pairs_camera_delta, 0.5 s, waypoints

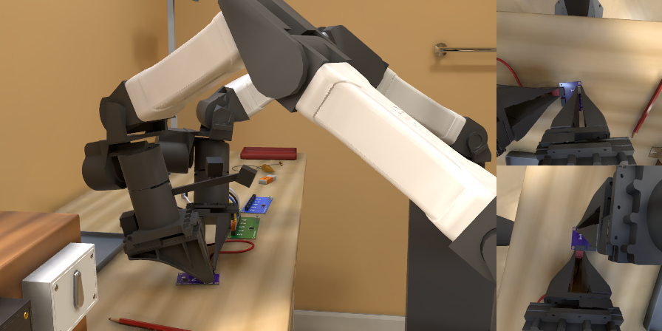R -58 144 800, 0 97 -23, -100 -1 -3, 13. L -56 152 753, 24 95 21, 4 21 -98, 5. Camera 322, 0 -98 -21

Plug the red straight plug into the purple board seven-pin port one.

R: position x=-4 y=-1 z=+4 rotation rx=-0.6 ry=+0.0 rz=+0.4 grip=-10 | L: position x=-4 y=-1 z=+4 rotation rx=+0.9 ry=-0.3 rz=+0.7 grip=-5
